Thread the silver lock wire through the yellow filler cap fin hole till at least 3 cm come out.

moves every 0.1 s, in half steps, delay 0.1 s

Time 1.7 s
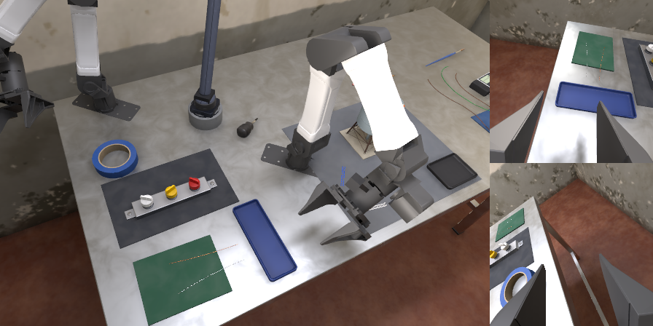C552 R372658391525553419403519483075 L542658331429558459458513590075

hold
L500500500480516489500
L500500500450542469500
L500500500417568451500
L498500501394586437500
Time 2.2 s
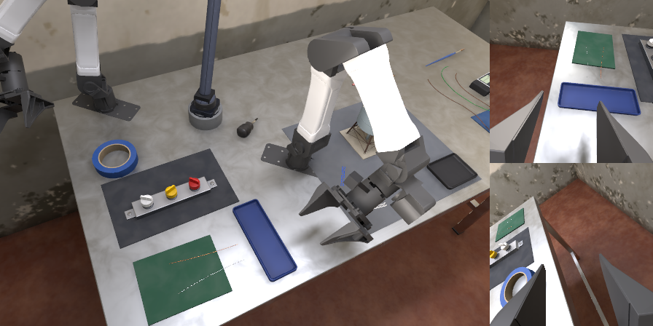C552 R372658391525553419403519483075 L542658331429558459466523591075

L499504506381596430500
L498506508376602427500
L501508506372604426500
L502508507372604426500
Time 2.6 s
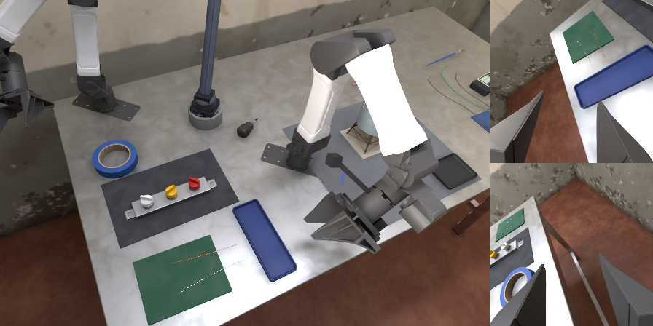C552 R372658391525553419403519483075 L541657331430558459516569570075

L505508505372604426500
L505506503372604426500
L506506501372606424500
L506506501372604424500
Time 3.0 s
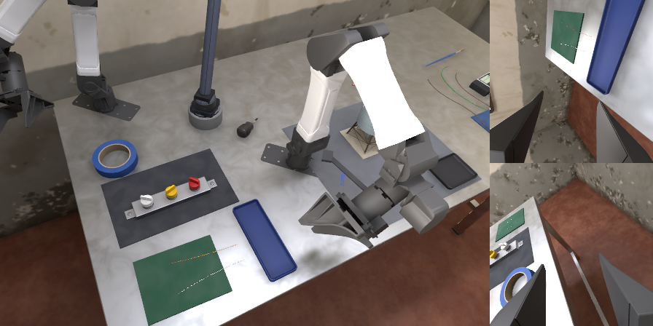C552 R372658391525553419403519483075 L541657331429558459561579506075

L487512493393594431500
L455522481426574441493
L429532471457556448500
L415534461477540449493
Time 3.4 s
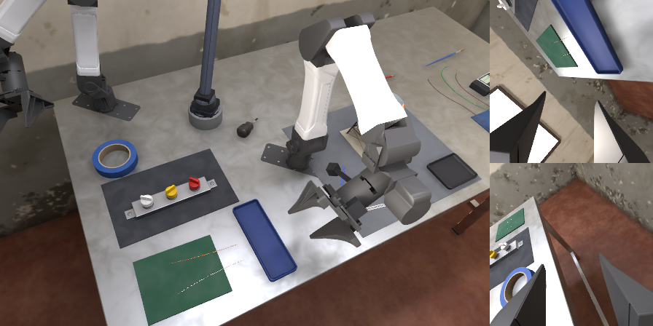C552 R372658391525553419403519483075 L536658332428559463568547444068

L418532456487530450500
L429530454494522449494
L441528455496518448500
L446528460498516448494
